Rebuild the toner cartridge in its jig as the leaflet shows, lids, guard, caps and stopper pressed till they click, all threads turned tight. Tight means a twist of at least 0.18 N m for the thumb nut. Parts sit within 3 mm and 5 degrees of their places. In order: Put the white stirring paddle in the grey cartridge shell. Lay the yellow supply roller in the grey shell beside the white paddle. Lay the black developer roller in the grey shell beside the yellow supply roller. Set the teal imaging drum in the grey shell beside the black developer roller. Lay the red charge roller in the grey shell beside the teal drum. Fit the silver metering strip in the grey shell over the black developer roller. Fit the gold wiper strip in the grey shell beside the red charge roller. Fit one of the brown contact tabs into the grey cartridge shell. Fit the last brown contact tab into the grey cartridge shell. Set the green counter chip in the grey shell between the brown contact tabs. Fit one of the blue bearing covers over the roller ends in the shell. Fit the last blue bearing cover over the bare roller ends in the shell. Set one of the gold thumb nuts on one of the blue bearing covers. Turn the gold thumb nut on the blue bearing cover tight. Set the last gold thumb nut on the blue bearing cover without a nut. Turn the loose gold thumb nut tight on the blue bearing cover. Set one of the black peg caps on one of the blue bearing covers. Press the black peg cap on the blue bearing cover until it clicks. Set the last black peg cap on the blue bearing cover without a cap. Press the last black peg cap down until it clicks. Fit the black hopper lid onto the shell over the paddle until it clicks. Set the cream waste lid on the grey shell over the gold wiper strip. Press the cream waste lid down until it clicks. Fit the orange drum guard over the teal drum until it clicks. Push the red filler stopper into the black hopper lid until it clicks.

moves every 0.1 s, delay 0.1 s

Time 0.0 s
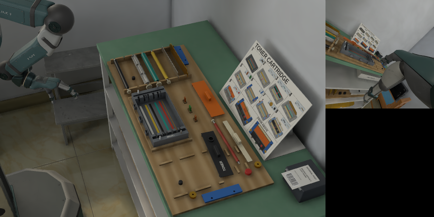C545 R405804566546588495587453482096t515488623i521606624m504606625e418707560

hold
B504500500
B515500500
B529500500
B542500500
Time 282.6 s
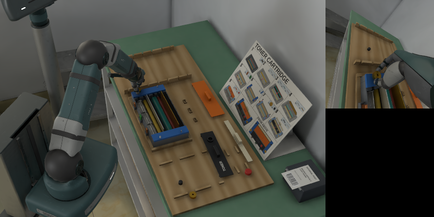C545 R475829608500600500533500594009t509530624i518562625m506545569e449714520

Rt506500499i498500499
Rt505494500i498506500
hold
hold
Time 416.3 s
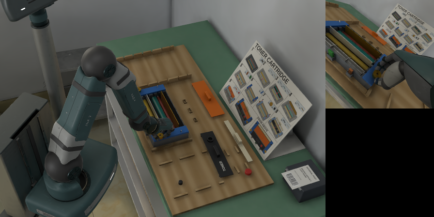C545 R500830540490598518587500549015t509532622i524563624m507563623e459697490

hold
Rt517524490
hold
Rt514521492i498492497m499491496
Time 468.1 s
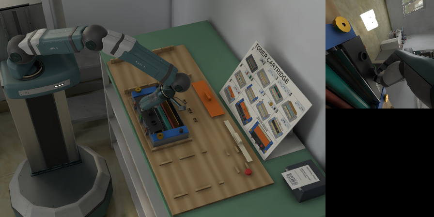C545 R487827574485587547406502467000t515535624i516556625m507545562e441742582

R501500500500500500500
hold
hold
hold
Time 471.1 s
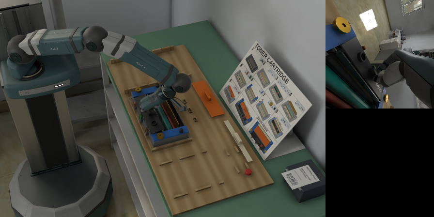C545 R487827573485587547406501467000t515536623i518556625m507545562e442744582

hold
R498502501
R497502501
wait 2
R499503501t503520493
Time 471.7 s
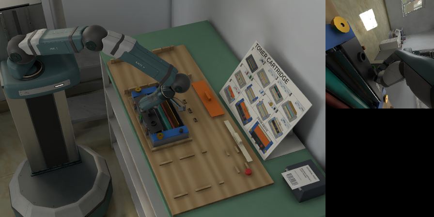C545 R486827573485587547405501467000t515535623i518556625m507545562e441743582

R499504501
R499504501
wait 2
R499502501
R499500502
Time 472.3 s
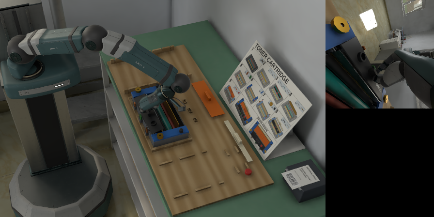C545 R486827573485587547405501467000t515535624i518556625m507545562e441742581

R499499502
R499500501
R500502501
R500503501
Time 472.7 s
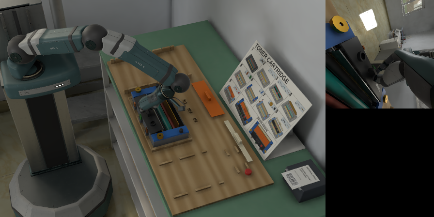C545 R486827574485587547405501467000t516535624i518556625m507545562e441742582

R500503501
R500503500
R500502500
Rt502522492i502479490
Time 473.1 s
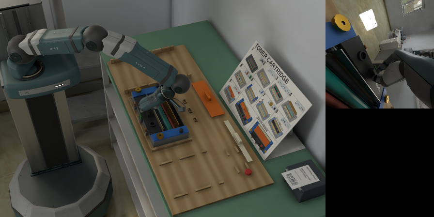C545 R486828574484587547406501467001t517534624i518555625m507545562e441743582

hold
hold
hold
R500500501501499500500
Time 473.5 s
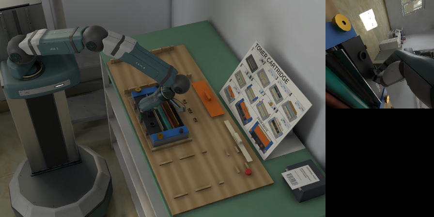C545 R486828574484587547406501467001t517534624i516555625m507545562e441743582

R501500501502498500500
R502500501502498501500
R502501500502498501500
R501502500
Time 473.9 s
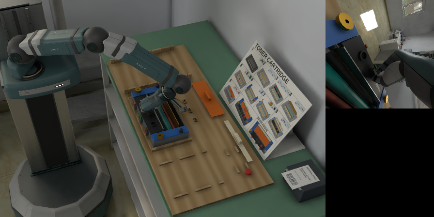C545 R487828574483586548406501465001t517534624i516555625m507545562e442744582

R500502500
hold
R500501500
Rt501522491
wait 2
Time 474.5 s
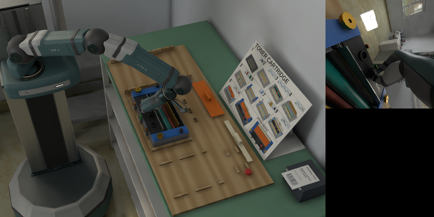C545 R487829574482585549407501464001t517534624i516555625m507545562e442746582

R500503500
R499505501
R499506501
R500508500t500521492
R500509500
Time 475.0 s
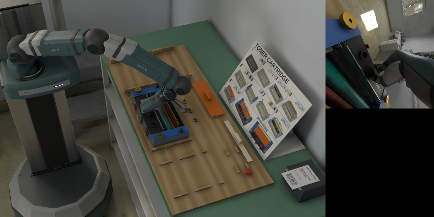C545 R487829574482585549407501464001t517535624i516555625m507545562e443746582

R499510501
R499510501t502522492i504480491
hold
hold
R499504502
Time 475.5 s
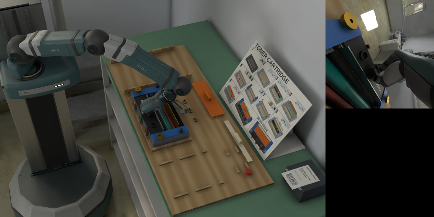C545 R487830574483585549406501465000t515535624i516555625m507545562e443747581

R499500502t502517494i503484493
R499499502t500506498i501495498
Rt499499500i500501500
Rt499497500i500503500
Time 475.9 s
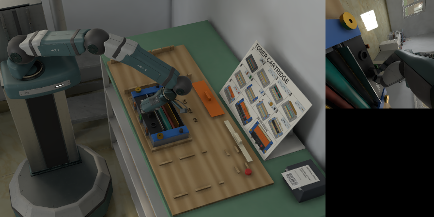C545 R487829574482585549407501465001t517534624i516556625m507545562e442746582

Rt499497500
R500500500
Ri499502500m500500501
Rt499500500i499502500m500500502
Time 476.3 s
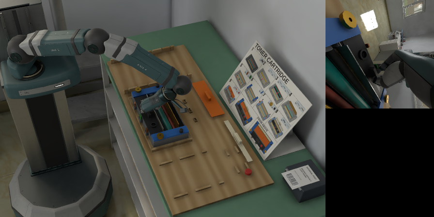C545 R487829574482585549407501464006t516531624i516559625m507545562e442746582

Ri499503500m500497504
Rm500500505
Rm500500504
Rm499500507
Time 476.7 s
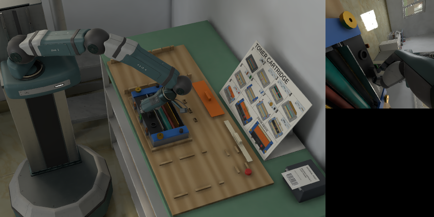C545 R487829574482585549407501464007t515531624i515562625m507544567e443746582

hold
Rm499500505
hold
Ri500501500
R500500499
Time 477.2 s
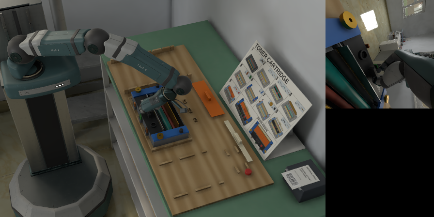C545 R487829574482585549407501464007t515531624i515562625m506543574e443746582

hold
hold
hold
R499495500
R500489501t500496500i499504500
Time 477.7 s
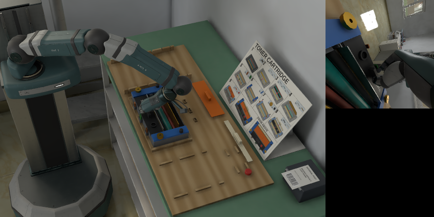C545 R487829574482585549407501464007t515531624i516563625m506544574e443746581

R502483504502497497500
R505481510504493494500
R508487519507486490500t500498500
R512495527510480486500
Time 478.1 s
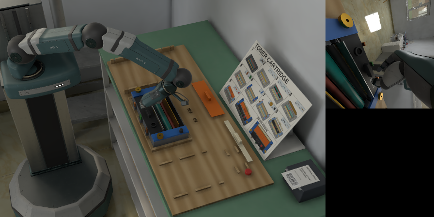C545 R489822577484584551410508458013t515527624i515567625m506544574e441741583

R515499530511477484500
R516501530511476484500
R516502530510475484500
R515503530510474484500
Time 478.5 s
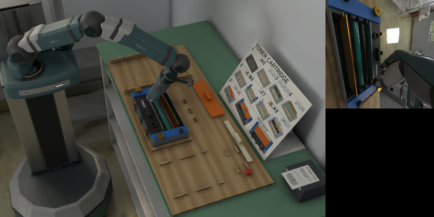C545 R495822591483579559434535434014t515526624i515567625m506544574e439733590

R515502530509474485500
R516502529508474485500
R516502530507474485500
R515502530506474486500
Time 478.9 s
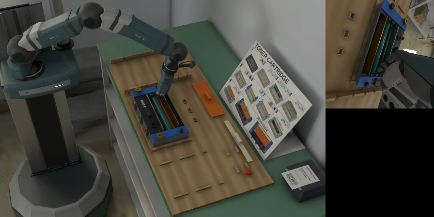C545 R502823604476575561474556421014t515526624i515567625m506544574e438729598

R516502530506474486500
R516502530505473486500
R515502531504473486500
R515502531503473486500
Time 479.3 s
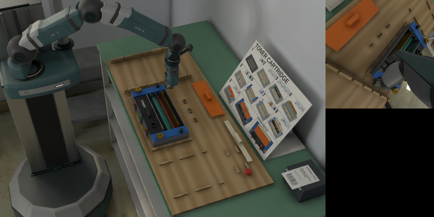C545 R508824618467576556518563425014t515526624i515567625m506544574e436727604

R516502531503472485500
R516502532502472485500
R515501533501473486500
R514501533500473486500
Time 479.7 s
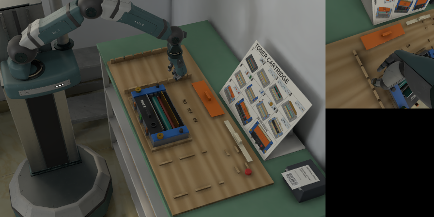C545 R515825631463582544560557444014t515526624i515567625m506544574e436726610

R515502533499473485500
R514502533499473485500
R514502533498474485500
R514502534497474484500
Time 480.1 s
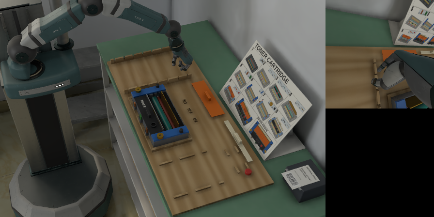C545 R520826643465589529585543470014t515526624i515567625m506544574e435727617

R514502535496474484500
R513502534495474484500
R513502534495475483500
R512502534494476483500
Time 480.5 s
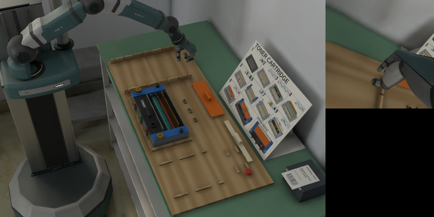C545 R528827658481598510598518509014t515526624i515567625m506544574e435730623

R510502529495480485500
R508502522496485488500
R504501512498492493500
hold
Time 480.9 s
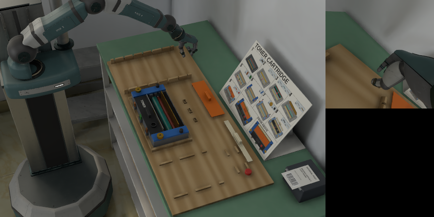C545 R533828669499600500594501535014t515526624i515567625m506544574e435732628

hold
hold
R500500500 B502500500
B507500500
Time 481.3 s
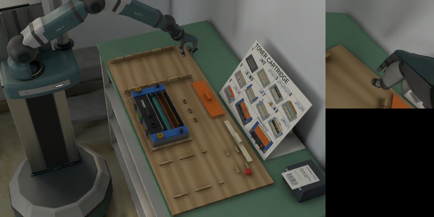C545 R533828669500600500593500536014t515526624i515567625m506544574e435732628

B515500500
B524500500
B532500500
B539500500
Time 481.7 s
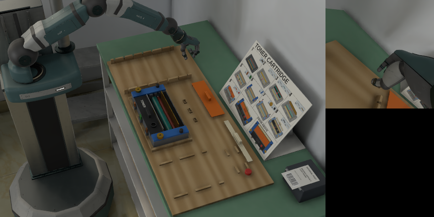C545 R535828664500600500593500535014t515526624i515567625m506544574e437733623

B546500500
B552500500
B557500500
B562500501
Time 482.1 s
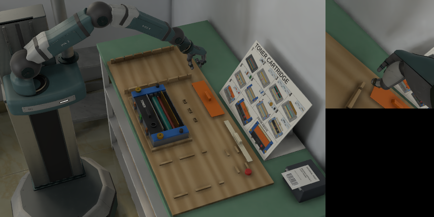C545 R543828643500600500594500535014t515526624i515567625m506544574e443733605

B566500501
B569500500
B571500500
B572500500
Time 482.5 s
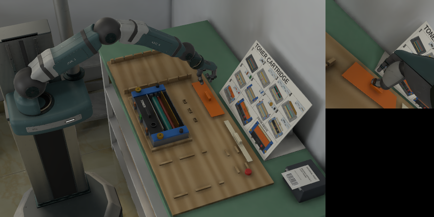C545 R553828616500600500593500536014t515526624i515567625m506544574e453733579

B571500501
B570500501
B568500501
B565500500
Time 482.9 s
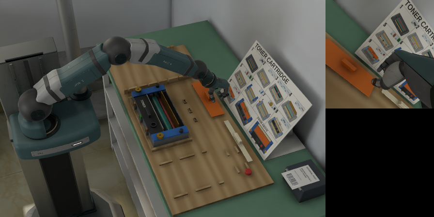C545 R563828588500600500593500536014t515526624i515567625m506544574e464733550

B561500500
B557500500
B551500500
B545500500
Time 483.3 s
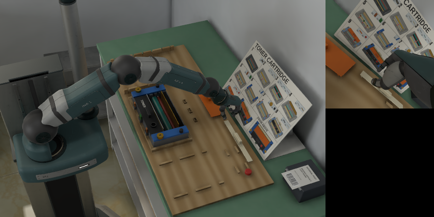C545 R572828564500600500593500536014t515526624i515567625m506544574e473733525

B538500500
B530500501
B522500500
B514500500
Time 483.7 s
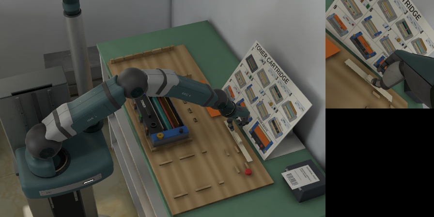C545 R578828549500600500593500536014t515526624i515567625m506544574e479733509

B506500500
hold
hold
R501512499501502501500
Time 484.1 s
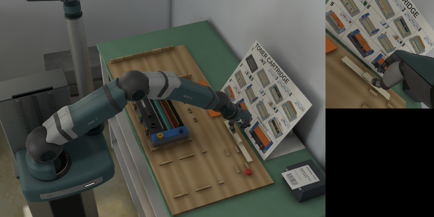C545 R578828547500600500593500536014t515526624i515567625m506544574e481733506

R503523498502504501500
R503523499
R501516500t500504500i500497500
R499510500
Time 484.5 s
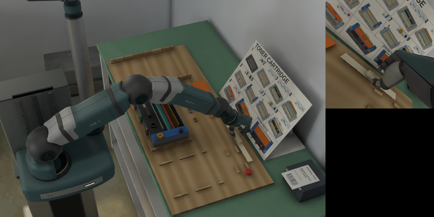C545 R579836547499600502595500533014t515526624i515567625m506544574e483737506

R500507500t500504500i500497500
R500504500t500504500i500496500
hold
Rt500503500i500496500
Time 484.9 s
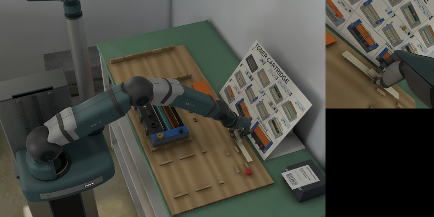C545 R579839547499600502594500533007t515531624i515563625m506543574e483739506

Rt500503500i500496500
Rt500503500i500496500
Rt500503500i500496500
Ri500497499
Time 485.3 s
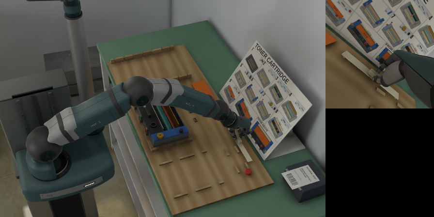C545 R579839547499600502594500533002t515534624i516559626m506543574e483739506

Rt501508497i502492497m500500498
Rt502514494i503486494m500500497
Rt502516494i503485494
Rm500500497
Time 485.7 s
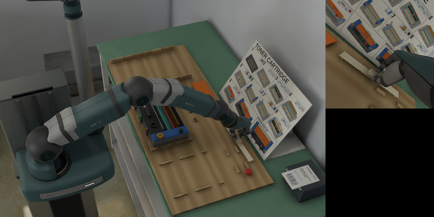C545 R579839547499600502594500533000t515536624i517557625m506544572e483739506

Rm501500497
Rm501500497
R500499500m500500497
R500494500
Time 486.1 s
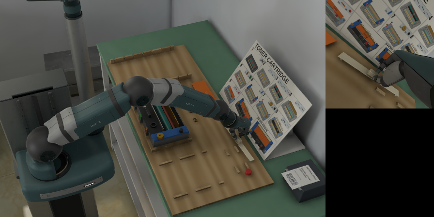C545 R579839547499600502594500533000t515536624i517557625m507544569e483739506

R498489499m500500497
R492486497
R484484494m500500497
R471483488500500499500
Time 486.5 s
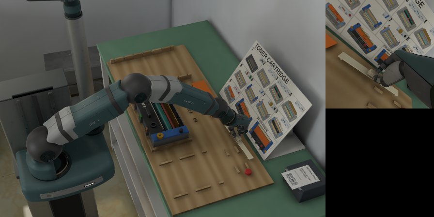C545 R578835546500600502594500533000t515536624i517557625m507544566e482736506

R460483484
R454483481501500499500m500501499
R453484481
R453485481500500499500
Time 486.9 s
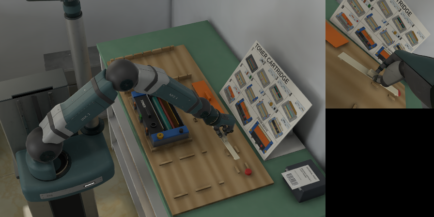C545 R560827539502600503595497532000t515536624i517557625m506544563e473719502

R454485482
R456485482500500500500
R460486484500500500500
R469489488500500500500t503515495
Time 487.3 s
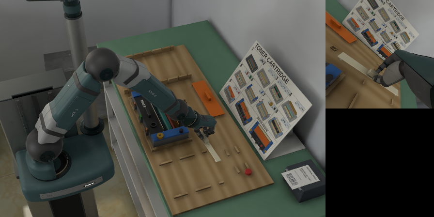C545 R541820531504600503594495532000t515536624i517557625m506545563e460704497

R478493491
R489497495
hold
hold
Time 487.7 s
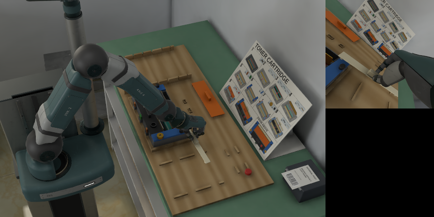C545 R533818528505600503594495532000t516536624i517557625m506545563e452699494

hold
hold
B494500500
B484500500
